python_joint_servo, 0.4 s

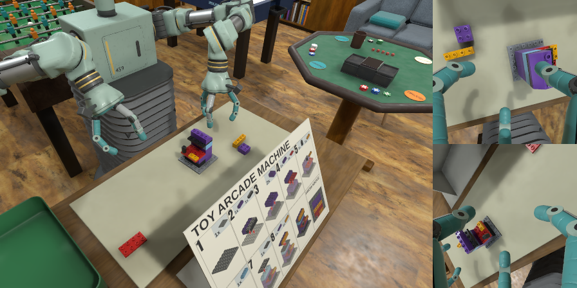R joints 114 63 -90 131 -127 95 29, 476 -256 186, 57 12 -82, -80 -17 -58, 87, tips 0 -52 147, 45 25 146, -44 25 147. L joints 108 20 -94 93 -108 92 -24, 539 13 139, 18 -19 -96, 33 -91 25, 88, tips 0 52 147, 45 -26 147, -45 -26 147. Torso joints 244. Base. Camera 957 -500 656, -45 56 -69, 75 66 5
right.servo_j([1.984, 1.102, -1.567, 2.284, -2.208, 1.664, 0.507])
right.gripper.move(0.087)
right.move_thumb(0.000, -0.052, 0.147)
right.move_index(0.045, 0.025, 0.146)
right.move_middle(-0.044, 0.025, 0.147)
left.servo_j([1.881, 0.353, -1.648, 1.617, -1.879, 1.605, -0.416])
left.gripper.move(0.088)
left.move_thumb(0.000, 0.052, 0.147)
left.move_index(0.045, -0.026, 0.147)
left.move_middle(-0.045, -0.026, 0.147)
torso.move(0.244)
base.move(0.000, 0.000, 0.000)

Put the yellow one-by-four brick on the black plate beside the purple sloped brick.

right.move_middle(-0.044, 0.026, 0.147)
left.servo_j([1.850, 0.428, -1.644, 1.730, -2.046, 1.554, 0.005])
